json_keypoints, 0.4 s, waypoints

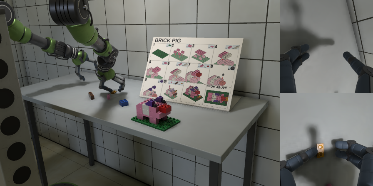R 452 -45 751, 47 -7 -88, 33 -91 26, 36, tips 0 -27 130, 12 26 131, -12 26 131. L 517 222 801, 50 0 -87, 75 -50 43, 80, tips 0 49 145, 12 -47 146, -12 -48 147. Base. Camera -439 -920 1138, 74 60 -31, 61 -79 -6
{"right": {"points": [394.9, -35.9, 856.4, 442.7, -19.4, 744.0, 461.1, -70.2, 758.3], "thumb": [0.0, -27.2, 129.6], "index": [11.5, 25.9, 130.8], "middle": [-11.5, 25.6, 130.6]}, "left": {"points": [457.0, 221.6, 905.1, 554.1, 196.5, 822.4, 479.3, 246.5, 779.5], "thumb": [0.0, 49.0, 145.4], "index": [11.5, -47.4, 146.3], "middle": [-11.5, -48.0, 146.6]}, "base": [0.0, 0.0, 0.000]}

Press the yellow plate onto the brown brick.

{"right": {"points": [408.4, -31.8, 887.6, 429.8, -11.3, 767.9, 447.7, -64.4, 775.3], "thumb": [0.0, -27.9, 129.9], "index": [11.5, 26.2, 130.1], "middle": [-11.5, 25.8, 130.6]}, "left": {"points": [456.4, 221.5, 905.6, 553.7, 196.1, 823.1, 478.2, 246.6, 779.8], "thumb": [0.0, 49.5, 145.2], "index": [11.5, -47.7, 146.3], "middle": [-11.5, -48.4, 146.6]}}
